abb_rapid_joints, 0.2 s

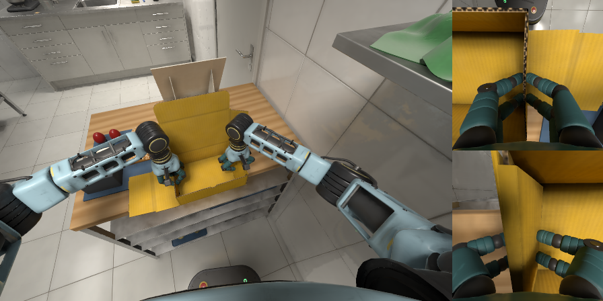R joints 49 19 -60 78 49 -93 -55, 504 -88 916, 0 1 -100, -23 97 1, 20, tips 18 -18 107, 19 18 107, -19 18 108, -19 -19 108. L joints 58 41 -74 102 65 -88 -19, 454 150 953, 1 0 -100, -23 97 0, 0, tips 19 3 130, 19 -11 130, -19 -11 129, -19 3 127. Torso joints 817. Base. Head -6 52. Camera 130 -8 1510, 61 -7 -79, -11 -99 0
T_ROB_R: MoveAbsJ [48.6,18.8,-60.3,78.2,49.4,-92.6,-55.4], vmax, fine, tool0;
T_ROB_R: g_MoveTo 20.2;
T_ROB_R: Set_thumb [18.5,-18.5,107.5];
T_ROB_R: Set_index [18.6,17.9,107.2];
T_ROB_R: Set_middle [-18.6,17.9,107.6];
T_ROB_R: Set_ring [-18.6,-18.6,107.9];
T_ROB_L: MoveAbsJ [58.1,40.6,-74.4,101.6,65.3,-88.4,-18.9], vmax, fine, tool0;
T_ROB_L: g_MoveTo 0.0;
T_ROB_L: Set_thumb [18.7,3.0,129.7];
T_ROB_L: Set_index [18.6,-11.3,130.0];
T_ROB_L: Set_middle [-18.6,-10.9,128.8];
T_ROB_L: Set_ring [-18.6,3.3,127.2];
Set_torso [817.3];
Set_base [0.0,0.0,0.0];
Set_head [-6.1,52.0];

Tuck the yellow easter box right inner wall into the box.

T_ROB_R: MoveAbsJ [48.5,18.8,-60.4,78.0,49.3,-92.3,-55.6], vmax, fine, tool0;
T_ROB_R: g_MoveTo 4.3;
T_ROB_R: Set_thumb [18.5,-13.5,105.5];
T_ROB_R: Set_index [18.6,10.9,104.2];
T_ROB_R: Set_middle [-18.6,10.9,103.6];
T_ROB_R: Set_ring [-18.6,-10.9,103.9];
T_ROB_L: MoveAbsJ [58.2,40.6,-74.3,101.5,65.4,-88.5,-19.0], vmax, fine, tool0;
T_ROB_L: Set_thumb [18.8,-4.8,125.2];
T_ROB_L: Set_index [18.6,-2.0,126.2];
T_ROB_L: Set_middle [-18.6,-2.3,125.1];
T_ROB_L: Set_ring [-18.6,-9.0,120.4];
Set_base [-0.1,0.0,0.0];
